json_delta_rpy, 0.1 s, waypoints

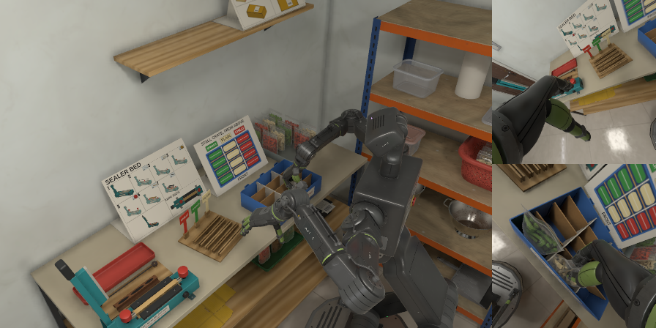R 415 -155 100, -30 -9 -95, 95 3 -31, 2, tips 15 37 125, 21 54 124, 4 54 124, -10 40 66, -21 39 59. L 308 360 344, 0 0 -100, -100 0 0, 96, tips 15 12 123, 21 -106 124, 4 -106 125, -13 -107 122, -28 -104 102. Base. Camera -142 1234 1361, 40 -69 -60, -88 -48 -4

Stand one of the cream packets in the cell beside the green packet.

{"right": {"position": {"x": -0.1, "y": 0.0, "z": -0.1}, "rotation": {"roll": 0.1, "pitch": -0.2, "yaw": 0.0}, "grip": 0.00, "thumb": {"thumb_x": 0.4, "thumb_y": 4.1, "thumb_z": -1.1}, "index": {"index_x": -0.2, "index_y": -2.3, "index_z": -0.8}, "middle": {"middle_x": 0.1, "middle_y": -1.6, "middle_z": -0.7}, "ring": {"ring_x": -0.1, "ring_y": -0.4, "ring_z": -1.3}, "little": {"little_x": -0.6, "little_y": 0.9, "little_z": -1.2}}, "left": {"position": {"x": -0.4, "y": -0.6, "z": 0.3}}, "base": {"forward": 0.1, "left": -0.9, "turn_left": 0.0}}
